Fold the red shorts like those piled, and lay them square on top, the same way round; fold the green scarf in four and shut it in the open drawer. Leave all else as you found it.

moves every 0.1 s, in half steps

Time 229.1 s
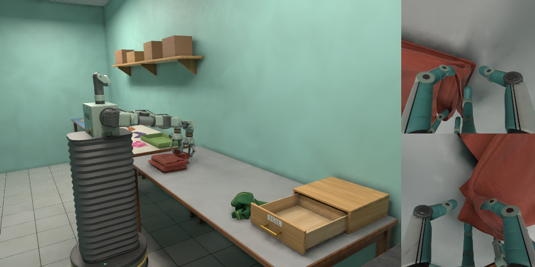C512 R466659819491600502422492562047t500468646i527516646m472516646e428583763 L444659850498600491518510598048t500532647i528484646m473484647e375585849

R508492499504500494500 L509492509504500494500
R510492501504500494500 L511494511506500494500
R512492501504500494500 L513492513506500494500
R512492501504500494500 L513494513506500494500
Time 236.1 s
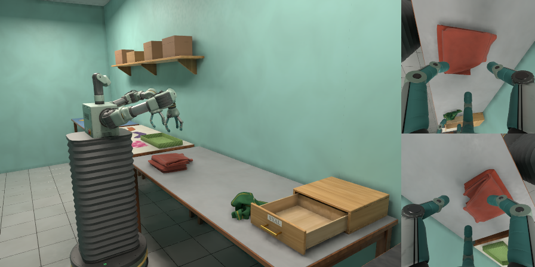C512 R449596765512599508422504563080t500452646i542524646m459524646e439539690 L415597821524597497531495595081t500548647i542476647m458476647e352547873

hold
hold
hold
hold
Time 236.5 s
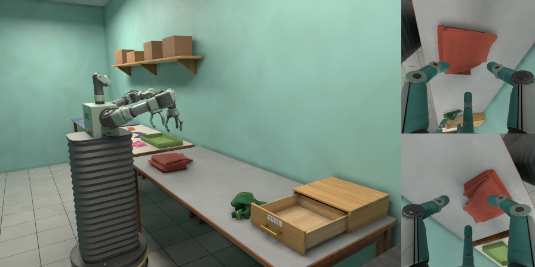C512 R448596765512599508422504563080t500452646i542524646m459524646e439539690 L414597821524597497531495595081t500548647i542476647m458476647e352547873

hold
L500498500
L504498502
R496498502
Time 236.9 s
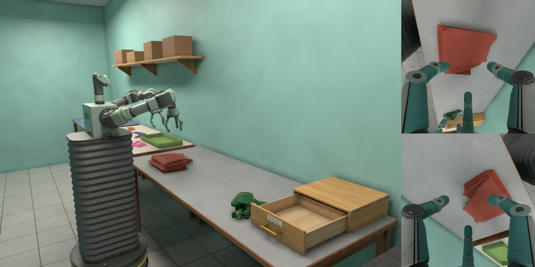C512 R448596765512599508422504563080t500452646i542524646m459524646e439539690 L415597821524597497531495595081t500548647i542476647m458476647e352547873

hold
hold
R496496500
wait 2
R492508507t500502500i498499500m502498500 L494510502t500498500i498501500m502501500
R487522515498500502500t500508499i490495499m509494499 L492524503500498502500t500492499i491505498m509506498
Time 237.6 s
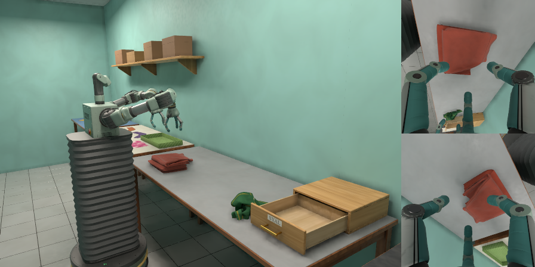C512 R448596765512599508422504563080t500452646i542524646m459524646e439539690 L415597821524597497531495595081t500548647i542476647m458476647e352547873

R478544526t500505500i496498500m504497500 L488544505500494506500t500495500i496502500m504503500
R471558536496500504500t500505500i496498500m504498500 L487558507503492510500t500495500i496502500m504503500
R467568541496500504500t500504501i497498501m503499501 L485568507503490512500t500496501i497502501m503502501
R465572541496500506500t500504500i496498500m504498500 L484572505503490512500t500495500m504502500
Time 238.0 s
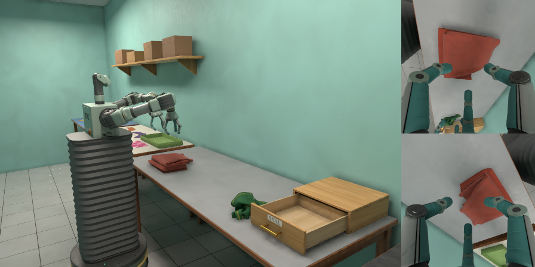C512 R445603769510599506422504562068t500458646i537521646m464521646e441543696 L414603821521598498529495596068t500542646i537479646m463479647e353551873

R467572537496500506500t500505500i496497500m504498500 L484572505503490512500t500495500i496502500m505502500
R467572535496500506500t500505500i496497500m504498500 L484570505503490512500t500495500i493504500m505502500
R470570530496500506500t500505500i496497500m504498500 L484568503503490514500t500495500i496503500m505503500
R472568528496500506500t500508500i493496500m507496500 L486568503503490514500t500492500i493504500m507505500
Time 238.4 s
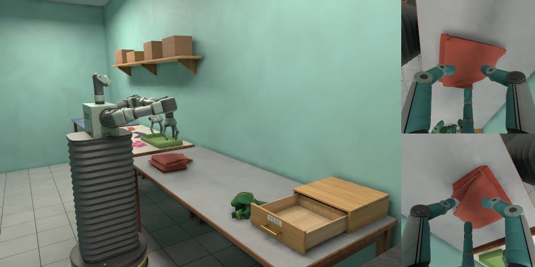C512 R440616775506600504422503562055t500465646i531518647m469518646e444549703 L411616823513599501523496597054t500535647i530483647m469482647e355557873

R478566524496500506500t500504499i495497499m505497499 L488566501503490512500t500495500m504503500
R481566519496500504500t500513496i484491494m516491494 L490566501503492512500t500495500i496502500m505503500
R483564515496500504500t500504500i496498500m504498500 L492562501501494508500t500495500i496502500m505502500
R483564513i498499501 L492562501498496506500t500495500i496502500m505502500
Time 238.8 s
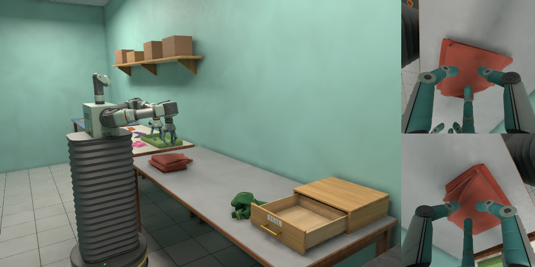C512 R437627779503600502422502562031t500475644i520511644m480512643e445556709 L410627823507600503519496598041t500528647i525485647m475486647e357563872

R485562511t500500502i501501503m499501503 L492558501498498504500t500495500i496502500m505503500
R485560509500500502500t500502501i498499501m502499501 L492558499498500504500t500495500i496503500m505503500
R487560509t500504501 L492558501498500504500t500496500i496503500
R488558507500500502500t500504500i496498500m504498500e502534520 L492556499498500504500t500495498i493504497m507504497
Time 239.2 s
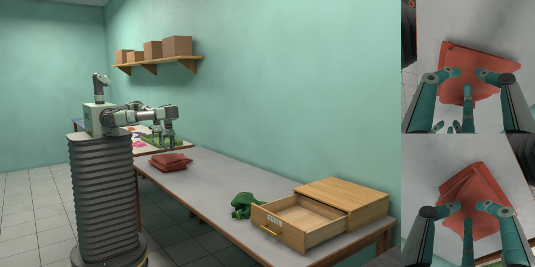C512 R435636780502600501422501562032t500476647i520512646m480512646e446562712 L409636823504600502518497598029t500522647i521488647m481489647e358569872

R488558507498500502500t500505500i496498500m503498500e502536520 L494556498t500486494i482510491m518510491
R490556505t500507497i492495497m508495497e502536520 L494554498498500502500t500498500i498501500m501501500
R490554505t500503500i498499500m502499500e500536520 L494552498496500504500t500495498i494503497m506504497
R492554503t500505498i494496497m506496497 L494550500t500504504i506497505m494497505
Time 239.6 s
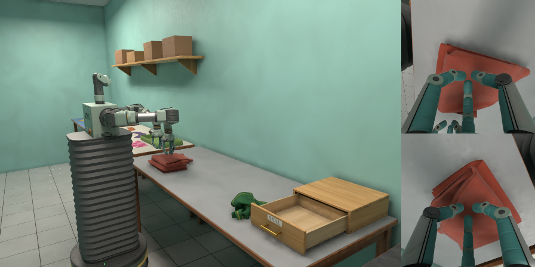C512 R434644781501600500422501562020t500482645i515509645m485509645e446567715 L409644823503600501518498598010t500515644i511494643m490494643e358575871

R492546501500500502500t500512495i485492492m514491492 L496542498t500499500i499501500m501501500
R494536500t500501500i499499500m501499500 L496532498498500502500t500493497i490506496m510506495
Rt500507497i491495495m509495495 Lt500499500i499500500m501500500
Rt500493504i508505505m493505505 Lt500495498i494503497m506503497
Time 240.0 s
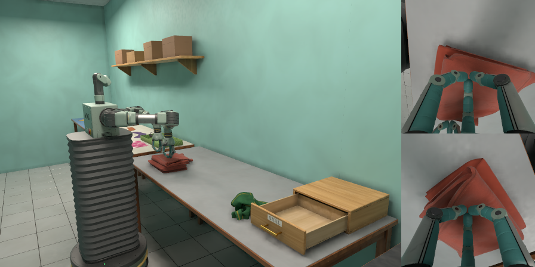C512 R433652782500600500422500562005t500488644i508505642m491505642e446572716 L408651823501600500518500598002t500511643i508496642m493497642e358579871

R498502498t500501500i498499500m502499500 L498502500t500506503i507496504m492495504
Rt500494503i507504505m493504505
Lm493496504
hold
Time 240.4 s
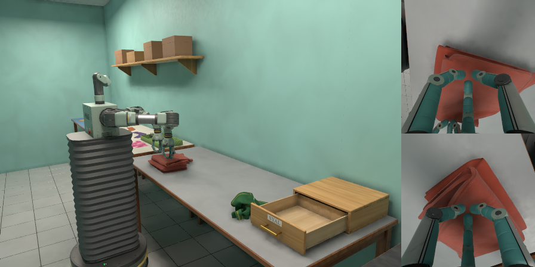C512 R433653781500600500422500562013t500485646i512507646m488507646e446572715 L408652823500600499518500598015t500516646i513492646m487492646e358579871

hold
hold
R498500500 L498502500
R498506500 L498508500
R498512502498500500500 L498516500
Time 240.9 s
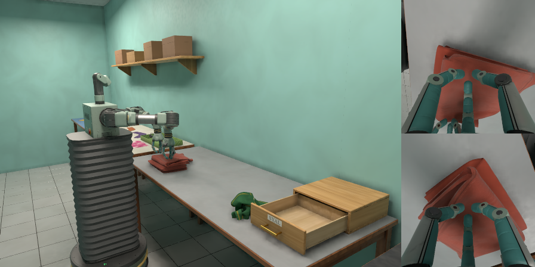C512 R433653781500600500422500562017t500483646i514508647m486508647e446572715 L408652823501600499518500598017t500517646i514492646m486492647e358580871

R498516502 L498522500
R498518502 L498524500
R498518500 L498524500
R500516500 L498520500502500500500
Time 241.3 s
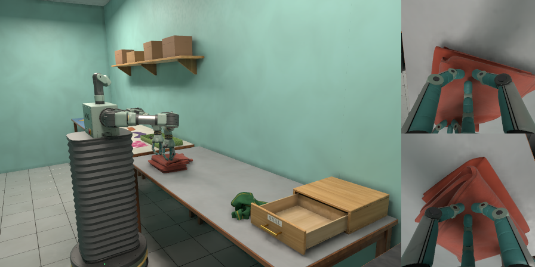C512 R433656782500600500422500562017t500483646i514508647m486508647e446574717 L408655823500600499518501598017t500517646i514492646m486492647e358582870

R500512498 L498516500
R498508498
L496504498
R494500496 L494502496
